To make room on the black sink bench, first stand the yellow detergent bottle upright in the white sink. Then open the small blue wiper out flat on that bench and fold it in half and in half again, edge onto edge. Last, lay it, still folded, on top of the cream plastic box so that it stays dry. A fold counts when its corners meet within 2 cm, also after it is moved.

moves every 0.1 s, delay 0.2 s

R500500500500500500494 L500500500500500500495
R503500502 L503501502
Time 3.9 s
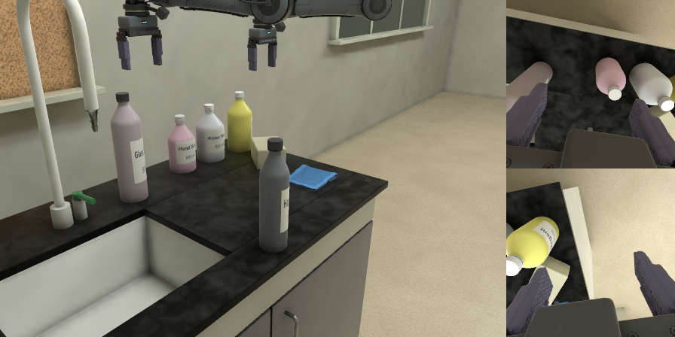C522 R512556620500600500564500577094e602504619 L427543546500600500564500576094e515502529

R508501506500500500488 L508502506500500500489
R518503513 L518506513
R527505519500500500493 L528508520500500500494
R535506524 L536511526e524507493
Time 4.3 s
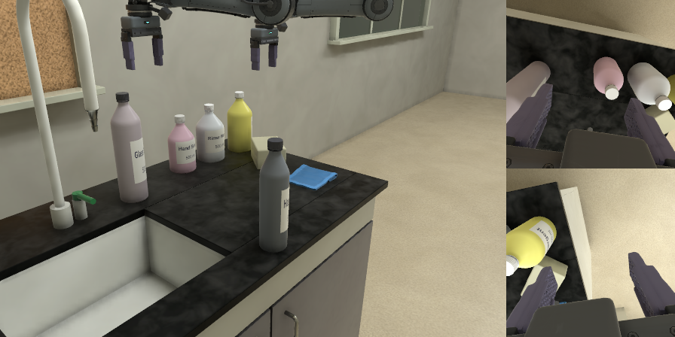C522 R515557623500600500564500576082e606505619 L431544548500600500564500576083e518503529

R539507528500500500494 L539512528500500500495e522506488
R541507529 L540512529e520505487
R542507529500500500494 L541512530500500500495e516504488
R541507530 L541512530e513502489
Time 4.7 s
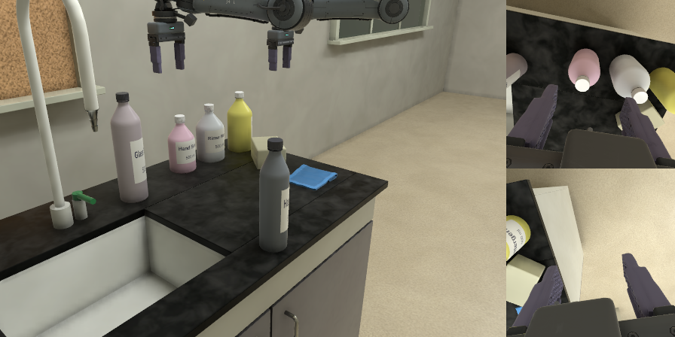C522 R532560635500600500564500577069e621507619 L447549560500600500564500577072e528506524

R541507530500500500494 L541512530500500499494e510501491
R541507530 L541512531e510501494
R541507529501500499494 L541512530500500500495e511502496
R541506529 L541511530e511501498
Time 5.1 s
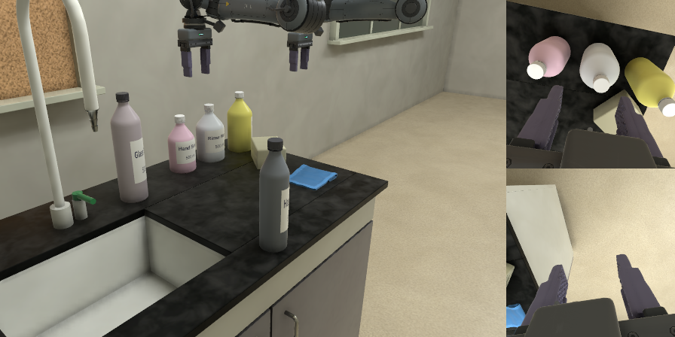C522 R550563648499600499564501577057e634507613 L466555574500600500564500577061e533506520

R541506530 L541511530e510501501
R538506528 L539511529e509501503
R535506525 L535511526e508501505
R527505519 L527508520e506501505
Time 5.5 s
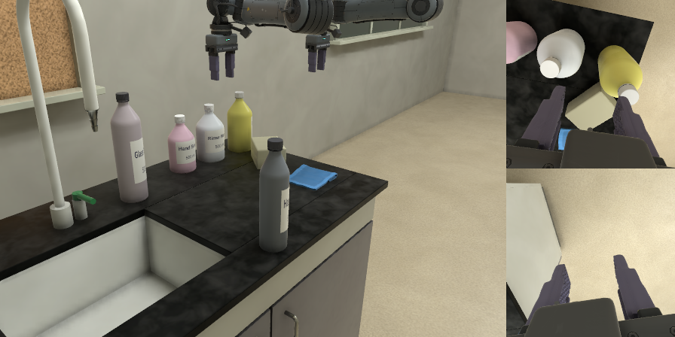C522 R568566660500600500564500577051e640505606 L484560587499600499564501577057e537507520

R517503512 L518505513e504501504
R508501506 L509502506e502501503
L503500502e501501502
Le501501501
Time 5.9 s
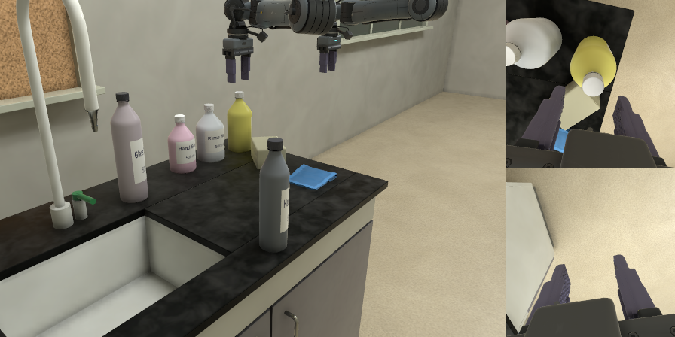C522 R577567666500600500564500577051e640504602 L492562593500600500564501577057e539507521

L500500500
R500500500
L500500500500500500496
L500503499
L500508499
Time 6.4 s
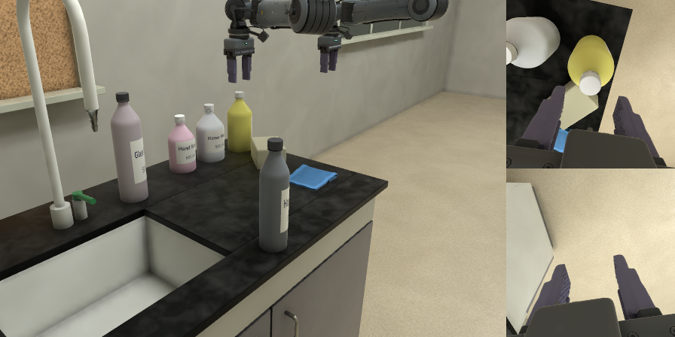C522 R577567666500600500564500577051e640504602 L493562593500600500564501577057e539507521

L501515499
L500521499
L501524499
L501522500
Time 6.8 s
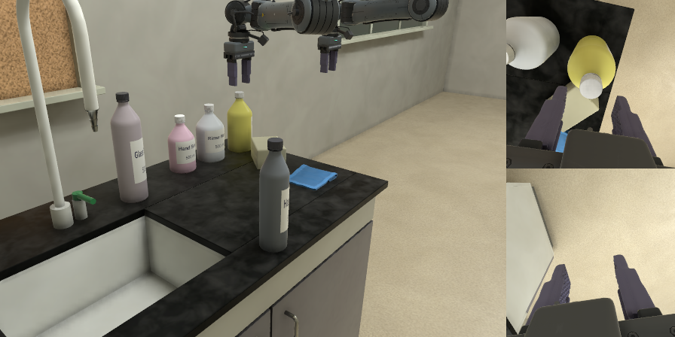C522 R577567666500600500564500577051e640504602 L493567593500600500564500577053e544507523

L500517500
L500510500
L500505500
hold
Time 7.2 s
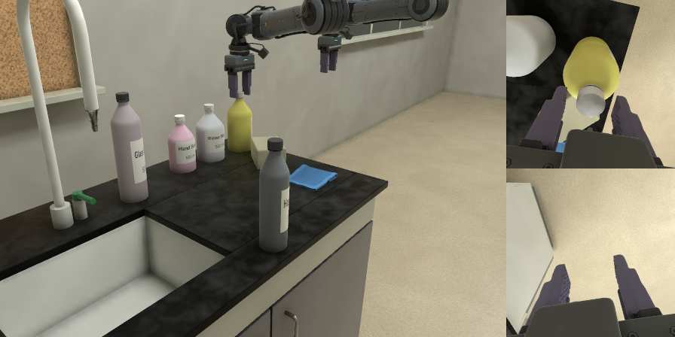C522 R577567666500600500564500577051e640504602 L493576593500600500564500577053e548507527

hold
L499500500501500500460
L499500500500500500460
L500500500500500500460
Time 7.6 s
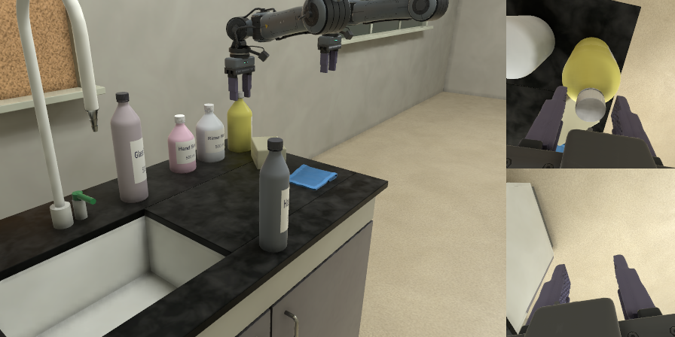C522 R577567666500600500564500577051e640504602 L493576593500600500564500577053e549507528

hold
hold
L500500500500500500460
hold
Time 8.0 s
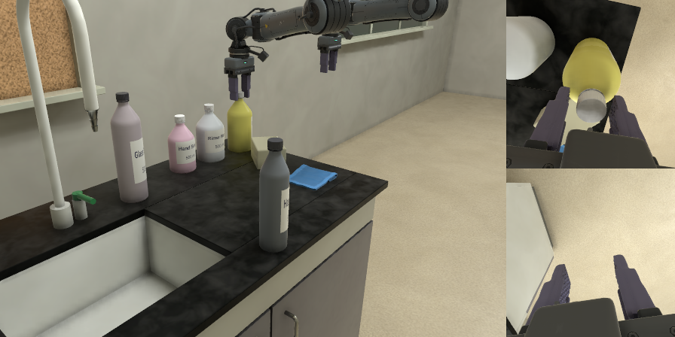C522 R577567666500600500564500577051e640504602 L493576592500600500564500576032e549507528

hold
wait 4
Le499500494
Le499500490
hold
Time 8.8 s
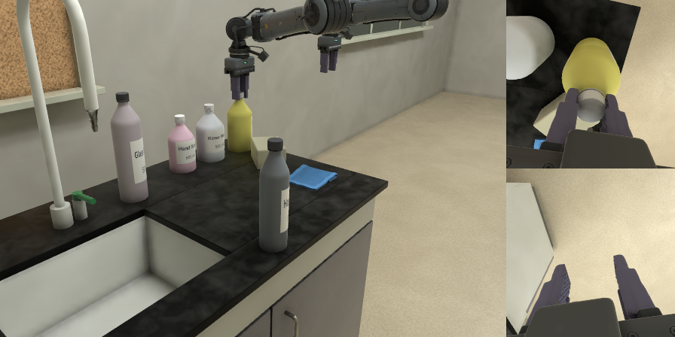C522 R577567666500600500564500577051e640504602 L493576593500600500564500576029e549507527

Le498500492
hold
L500498499e499500494
L501494501e498500494
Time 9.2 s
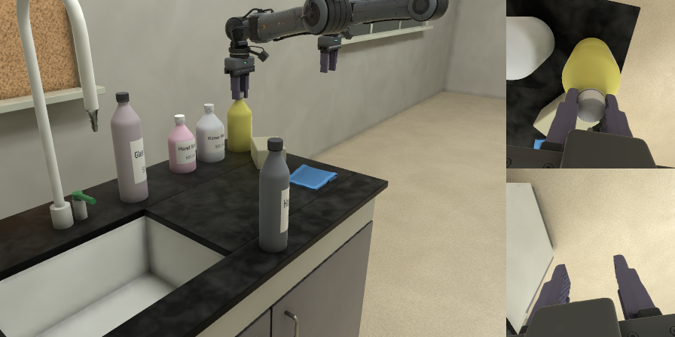C522 R577567666500600500564500577051e640504602 L493576592500600500564500576029e549507524

L499487500
L499478501
L499470500
L500467500
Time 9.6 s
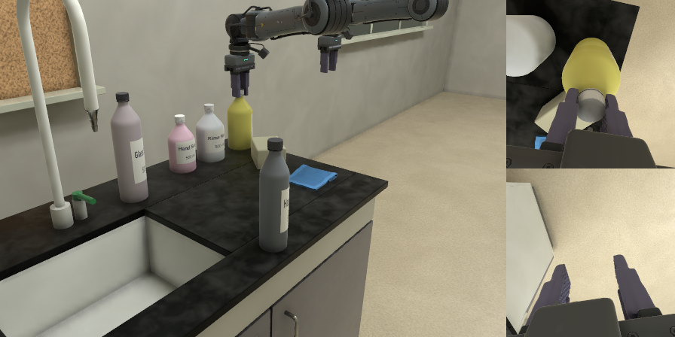C522 R577567666500600500564500577051e640504602 L493572592500600500564500577029e548507521

L502468498
L509471492
L516474487
L522479482
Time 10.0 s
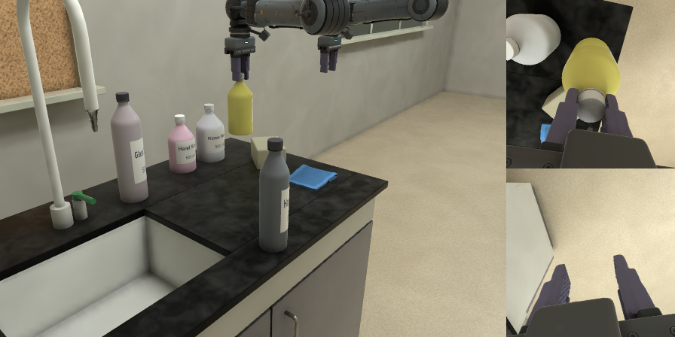C522 R577567667500600500564500577051e640504602 L495558591500600500564500577029e547507517

L522482481
L517487485
L510492492
hold
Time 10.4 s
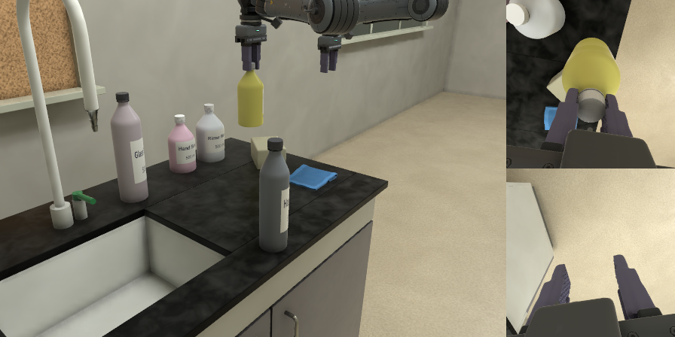C522 R577567666500600500564500577051e640504602 L504551583500600500564500577029e550505507

L501498499
hold
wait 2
B498504500
B495510500
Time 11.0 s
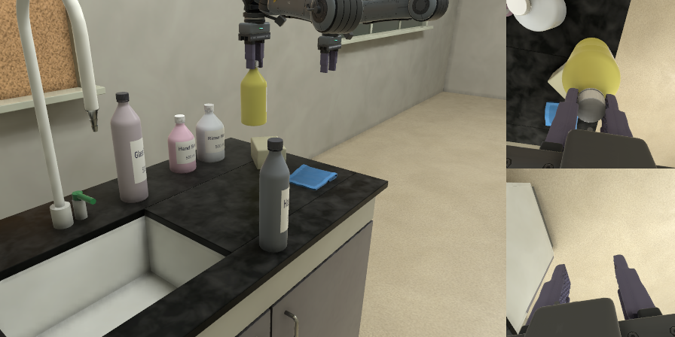C522 R577567666500600500564500577051e640504602 L505550582500600500564500577029e551505506

B492517500
B489524500
B486530500
B484535500
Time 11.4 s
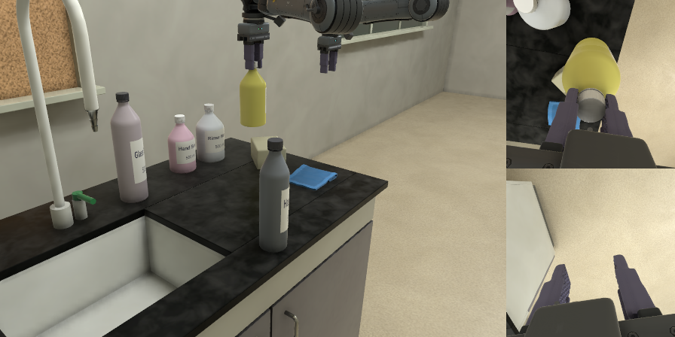C522 R576567661500600500564500577051e638504595 L503550577500600500564500577029e549505498

B481540500
B479545500
L500499499 B477550500
B475554500
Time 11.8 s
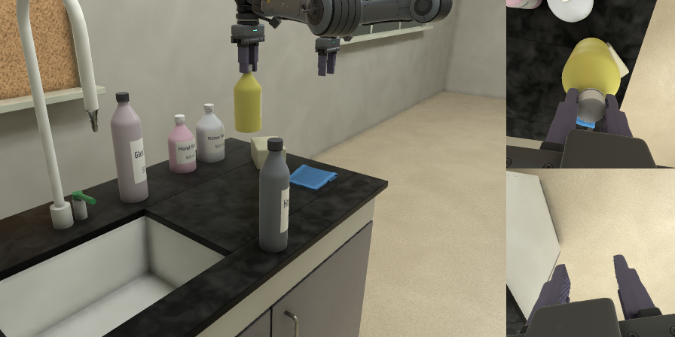C522 R571567644500600500564500577051e633504576 L498550560500600500564500577029e544505480

B473557500
B472559500
B471561501
B470563501
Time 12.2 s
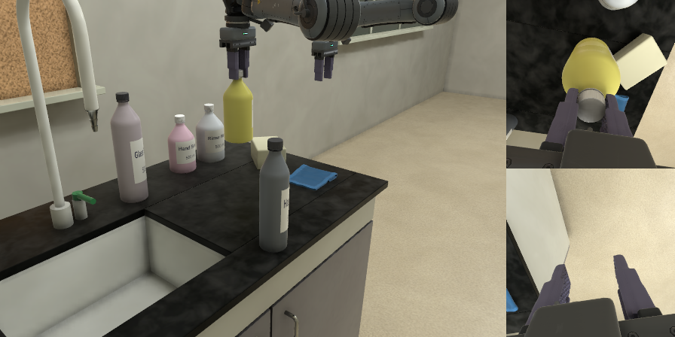C522 R564567618500600500564500577051e626504550 L492550534500600500564500577029e537505453

B470565500
B470565500
B470564500
B470563500
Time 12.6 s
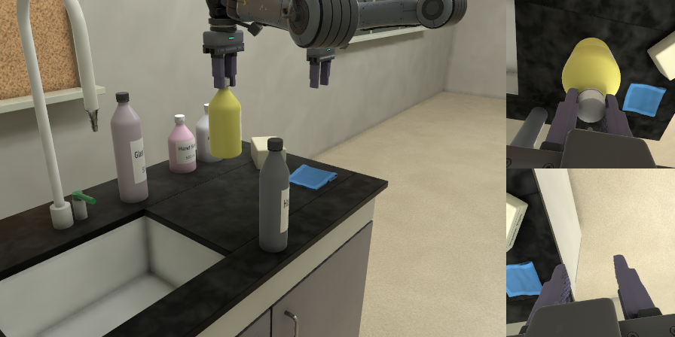C522 R556567588500600500564500577051e618504520 L484550504500600500564500577029e529505423

B471562500
B472559500
B474556500
B475553500
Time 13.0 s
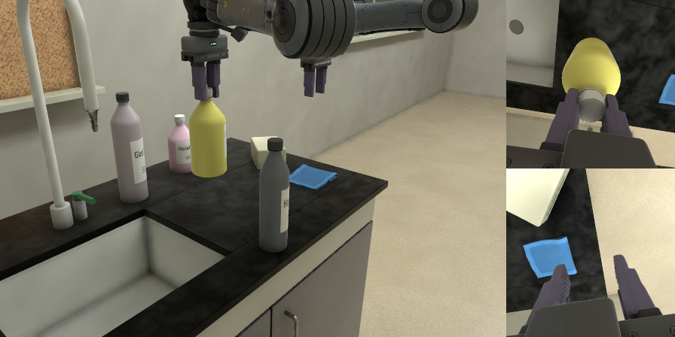C522 R548567558500600500564500577051e610504491 L476550474500600500564500577029e521505394

B477549500
B479544500
B482539500
B485534500
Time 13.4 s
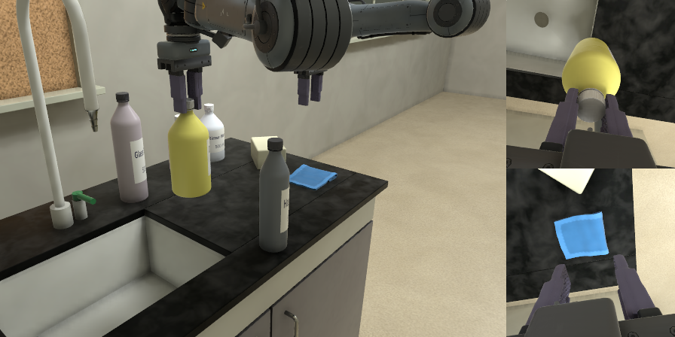C522 R542567534500600500564500577051e604504467 L469550450500600500564500577029e515505371

B487528500
B489522500
B492516500
B496510500
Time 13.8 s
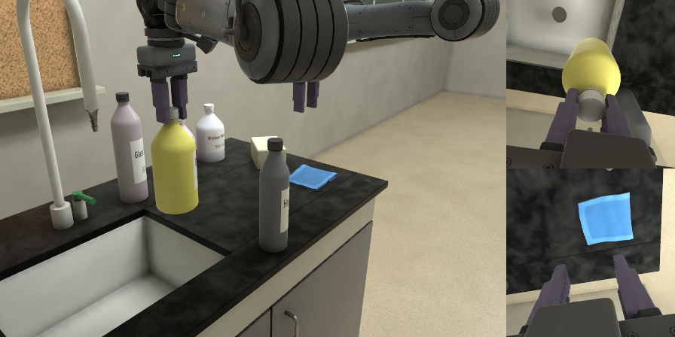C522 R537567519500600500564500577051e601504454 L465550435500600500564500577029e511505357

hold
hold
hold
hold
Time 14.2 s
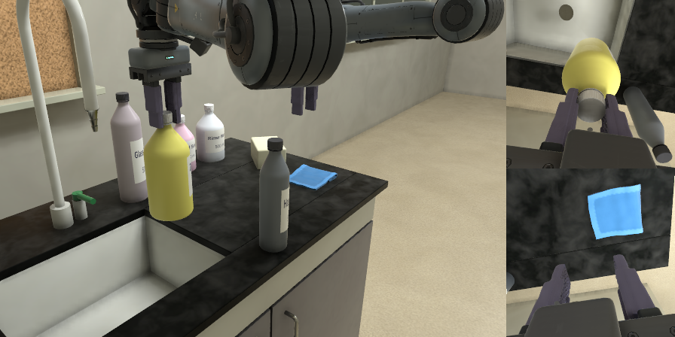C522 R536567515500600500564500577051e600504451 L464550431500600500564500577029e510505354

hold
hold
L502503502
L504509504
